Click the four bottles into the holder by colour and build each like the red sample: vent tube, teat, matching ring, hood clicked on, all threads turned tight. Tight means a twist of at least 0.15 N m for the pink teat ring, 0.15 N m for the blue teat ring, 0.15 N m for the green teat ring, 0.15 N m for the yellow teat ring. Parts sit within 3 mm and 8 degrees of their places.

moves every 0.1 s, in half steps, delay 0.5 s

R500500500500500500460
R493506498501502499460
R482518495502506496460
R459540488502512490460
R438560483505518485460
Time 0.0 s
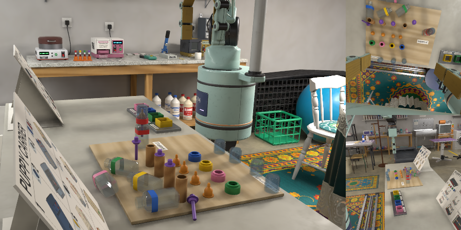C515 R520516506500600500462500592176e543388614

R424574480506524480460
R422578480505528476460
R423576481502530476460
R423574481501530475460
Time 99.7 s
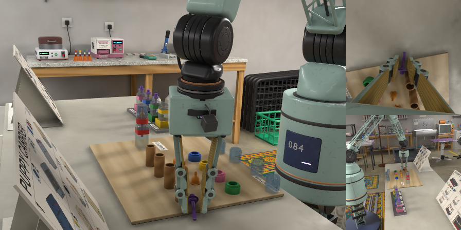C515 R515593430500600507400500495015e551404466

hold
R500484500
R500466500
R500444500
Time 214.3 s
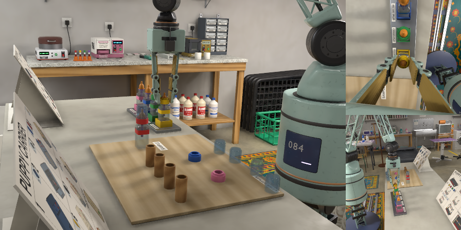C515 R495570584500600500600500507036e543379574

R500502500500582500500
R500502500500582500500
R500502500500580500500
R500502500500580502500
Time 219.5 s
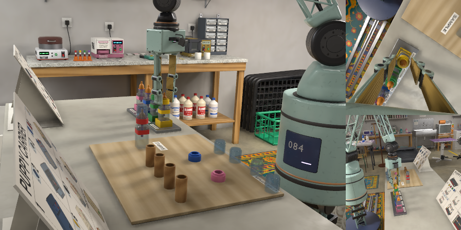C515 R495571584499600500448500415045e543379574

hold
R500500500
hold
hold
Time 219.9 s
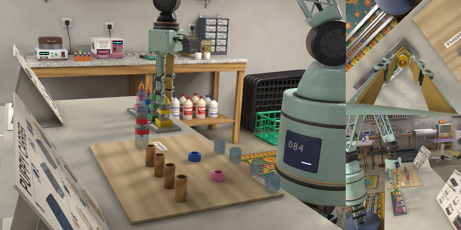C515 R495571584499600500455500410045e543379574

hold
R500502500500534500500
R500502500500568500500
R500502500500582500500
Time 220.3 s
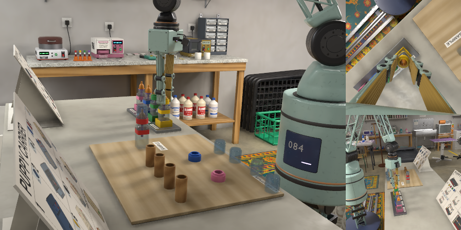C515 R495571584499600500455500411036e543379574

R500502500498584500500
R500502500498584500500
R500504500500584500500
R500504498500582500500
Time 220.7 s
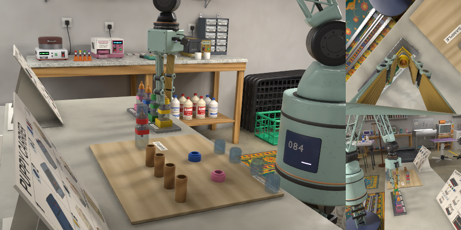C515 R495571584499600501435500424036e543379574

R500504498500582500500
R500504500500582500500
R500504500500580500500
R500504500500582500500
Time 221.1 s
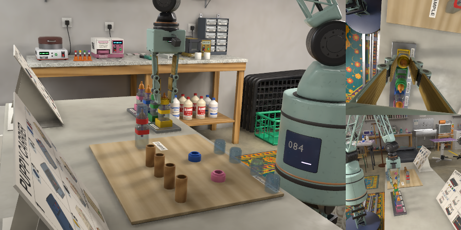C515 R495571584500600500401500485036e543379574

R498504498498582500500
R498504498498582500500
R500504500500582500497
R500504500500582500500
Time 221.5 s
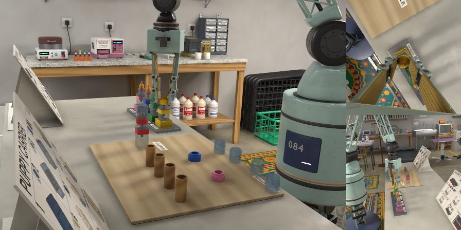C515 R495571584500600501407500538036e543379574

R500504498500582500500
R500504498500582500500
R500504498500582500500
R500504500498582500500
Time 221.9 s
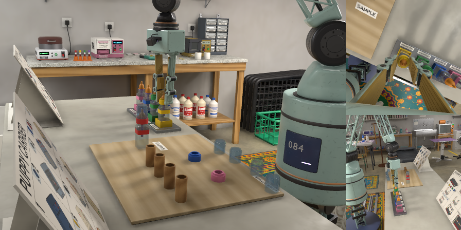C515 R495571584500600500447500585036e543379574

R500504500498582500500
R500504500498582500500
R500504498500582500500
R498504500500582500500
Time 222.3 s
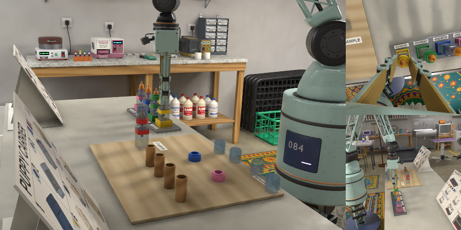C515 R495571584500600501513499599036e543379573

R498504500500582502500
R500504500498582502500
R500504500498582502500
R498504500500582500500
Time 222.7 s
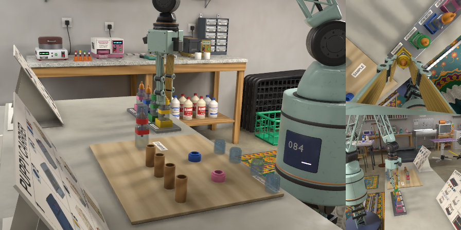C515 R495571584500600501568500573036e543379574

R498504500500582500500
R498504500500582500500
R500504500500582502500
R500504500500582502500
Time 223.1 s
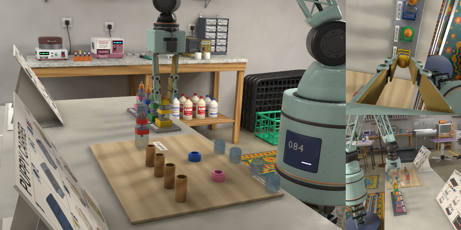C515 R495571584499600500596501528036e543379574

R500504500500582500500
R498504500498582500500
R500502500500582500500
R500502500500582502500
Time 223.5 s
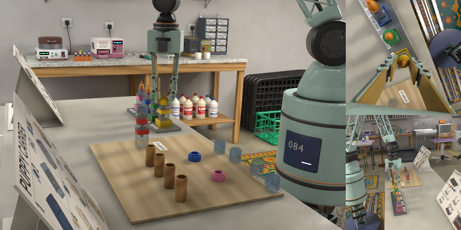C515 R495571584499600501591501460036e543379574

R500502498500582500500
R500504500500582500500
R500502500500564500510
R500502500500530500500
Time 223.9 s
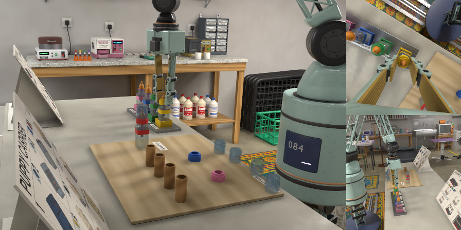C515 R495571584500600500557500418036e542379574

hold
R498502500500500500500
R500500500
hold
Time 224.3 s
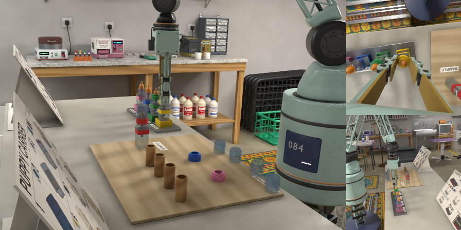C515 R495571584500600501504501400036e542379574

R500500500500480500500
R500500500500448500500
R500500500500426500500
R500500500500418500500
R500500500500416500500
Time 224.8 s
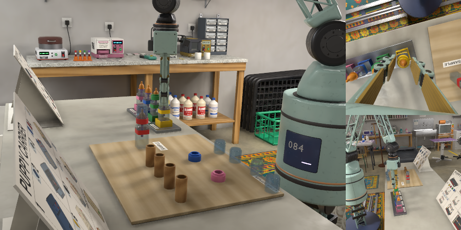C515 R495572584500600501501501400046e542379574

R500500500500418500500
R500498500500418500500
R500500500500418500500
R500500500500416500500
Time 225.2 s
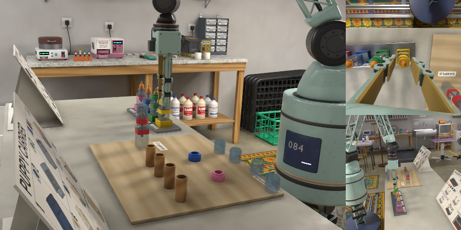C515 R495572584500600501540501408046e542379574

R500500500500418500500
R500500500500418500500
R500500500500418498500
R500500500500418498500
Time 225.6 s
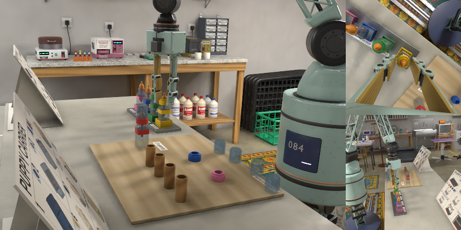C515 R495572584499600500586501449046e542379574

R500500500500418500500
R500500500500418500500
R500500500500418500500
R500500500500418500500
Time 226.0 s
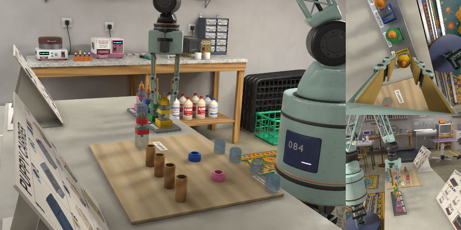C515 R495572584499600500600501509046e542379574

R500500500500418500500
R500500500500418500500
R500500500500430500500
R500500500500462500500
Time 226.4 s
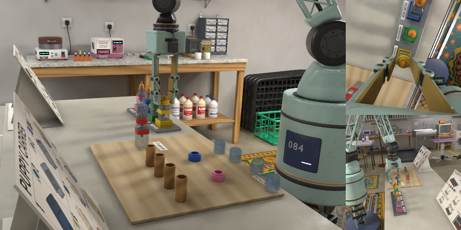C515 R495572584500600500571500571046e542379574

hold
hold
R500500500500500500484
hold
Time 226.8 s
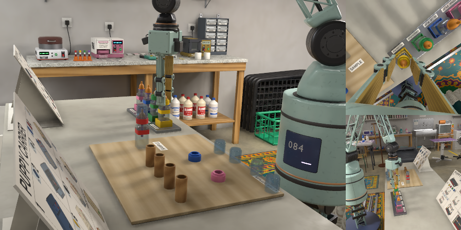C515 R495572584500600500525500597046e542379574

hold
hold
hold
hold
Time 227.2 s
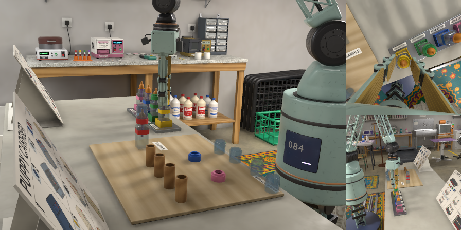C515 R495572584500600500514500599045e542379574

R500500500500512500493
R500500500500540500504
R500500500500564500500
R500500500500574500500
